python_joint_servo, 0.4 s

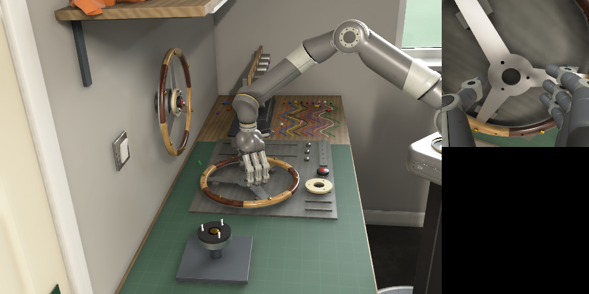R joints 68 52 16 79 -32 60 -138, 416 -543 63, 1 1 -100, 26 97 1, 100, tips 0 -63 176, 30 60 178, 0 61 178, -30 60 178. Torso joints 811. Base. Camera 1325 634 879, -50 -75 -43, -81 58 -6
arm.servo_j([1.179, 0.903, 0.287, 1.386, -0.556, 1.050, -2.412])
arm.gripper.move(0.100)
arm.move_thumb(0.000, -0.063, 0.176)
arm.move_index(0.030, 0.060, 0.178)
arm.move_middle(0.000, 0.061, 0.178)
arm.move_ring(-0.030, 0.060, 0.178)
torso.move(0.811)
base.move(0.000, 0.000, 0.000)

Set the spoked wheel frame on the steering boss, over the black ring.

arm.gripper.move(0.144)
arm.move_thumb(0.000, -0.075, 0.176)
arm.move_index(0.030, 0.045, 0.178)
arm.move_middle(0.000, 0.094, 0.172)
arm.move_ring(-0.030, 0.044, 0.178)
